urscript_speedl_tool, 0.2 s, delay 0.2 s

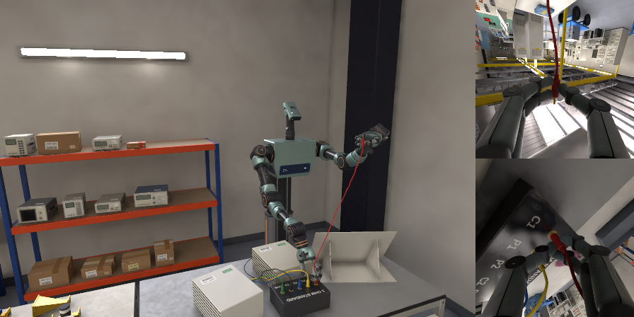R 340 823 1199, 27 84 -47, 86 -43 -28, 0, tips 0 -4 143, 12 16 147, -12 1 142. L 550 185 1240, -66 9 -75, 75 0 -66, 6, tips 0 13 144, 12 -10 146, -12 -10 145. Base. Camera 939, 0 19 98, 100 2 0

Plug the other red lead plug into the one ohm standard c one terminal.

speedl(in_tool([0.000, 0.000, 0.000, 0.00, 0.00, 0.00]), a=5) # right
rq_move(255) # right
set_thumb([0.000, 0.000, 0.000]) # right
set_index([0.000, 0.000, 0.000]) # right
set_middle([0.000, 0.000, 0.000]) # right
speedl(in_tool([0.000, 0.000, 0.000, 0.00, 0.00, 0.00]), a=5) # left
rq_move(255) # left
set_thumb([0.000, 0.000, 0.000]) # left
set_index([0.000, 0.000, 0.000]) # left
set_middle([0.000, 0.000, 0.000]) # left
set_base([0.000, 0.000, 0.00])
